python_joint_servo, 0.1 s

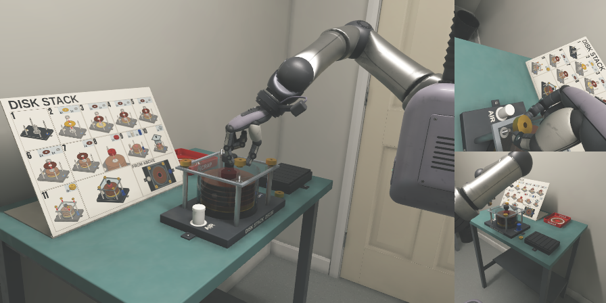R joints 124 22 72 121 78 55 -106, 402 105 168, 0 1 -100, 84 55 1, 10, tips 13 24 104, 13 55 105, 6 38 53, -9 35 47. Torso joints 768. Base. Camera 33 727 388, 52 -81 -27, -83 -55 5
arm.servo_j([2.166, 0.388, 1.254, 2.109, 1.369, 0.956, -1.855])
arm.gripper.move(0.010)
arm.move_thumb(0.013, 0.024, 0.104)
arm.move_index(0.013, 0.055, 0.105)
arm.move_middle(0.006, 0.038, 0.053)
arm.move_ring(-0.009, 0.035, 0.047)
torso.move(0.768)
base.move(0.000, 0.000, 0.000)

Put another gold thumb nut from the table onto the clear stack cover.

arm.servo_j([2.151, 0.386, 1.234, 2.121, 1.335, 0.945, -1.831])
arm.gripper.move(0.000)
arm.move_thumb(0.014, 0.037, 0.100)
arm.move_index(0.015, 0.042, 0.101)
arm.move_ring(-0.009, 0.036, 0.047)
